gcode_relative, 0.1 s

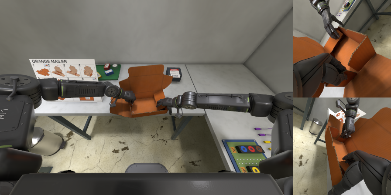R 454 -111 910, 4 4 -100, 59 81 6, 81, tips 13 -11 103, 17 90 104, 3 89 106, -10 91 102, -23 88 86. L 524 105 899, 23 3 -97, -15 99 -1, 0, tips 12 -32 104, 20 -41 105, 5 -41 104, -8 -36 47, -18 -35 43. Base. Head 0 52. Camera 125 -1 1450, 62 0 -78, 0 -100 0

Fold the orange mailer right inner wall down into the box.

T1 G91 G1 X-0.7 Y2.9 Z-1.3 A1.3 B-1.7 C-3.3 S80.6
